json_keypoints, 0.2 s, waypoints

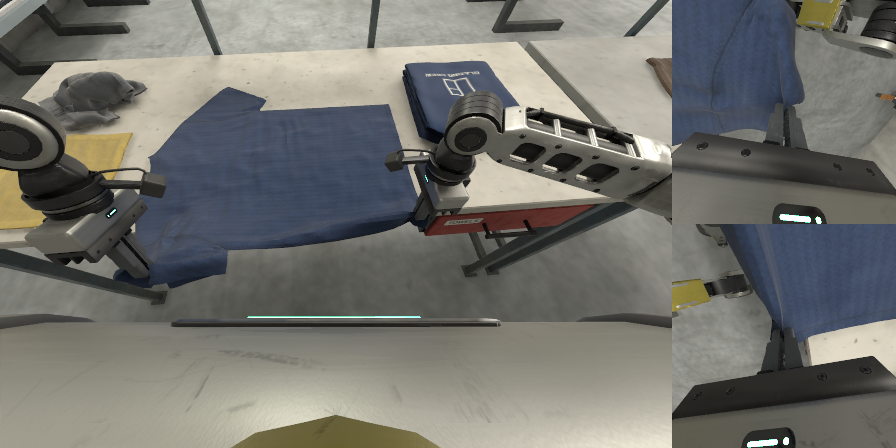R 347 -178 852, -4 0 -100, 100 8 -4, 4. L 212 311 908, -37 -3 -93, -92 -9 37, 4. Base. Head 0 62. Camera 104 0 1256, 47 0 -88, 0 -100 0
{"right": {"points": [351.8, -178.0, 971.6, 335.2, -178.9, 852.2, 359.0, -176.9, 851.2]}, "left": {"points": [256.1, 314.9, 1019.6, 200.5, 310.1, 912.7, 223.0, 312.1, 903.7]}, "base": [0.0, 0.0, 0.000], "head": [-0.001, 1.082]}

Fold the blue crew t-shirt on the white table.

{"right": {"points": [357.5, -177.5, 973.4, 339.2, -178.7, 854.4, 359.0, -177.1, 853.0]}, "left": {"points": [262.2, 314.9, 1025.6, 205.6, 310.0, 919.1, 229.9, 312.2, 909.3]}, "head": [-0.006, 1.080]}
